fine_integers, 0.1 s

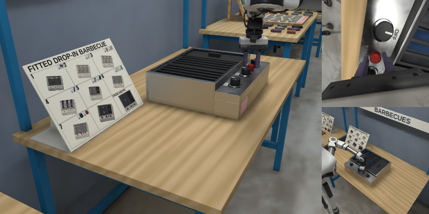R 600 -72 125, -1 1 -100, 88 47 0, 39. Base. Camera 257 1268 543, 47 -78 -42, -86 -51 -2
59954,-7163,12464,-16139,-26850,-54,3876,0,0,0

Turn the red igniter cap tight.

59965,-7172,12429,-16199,-26813,-42,4373,0,2,2
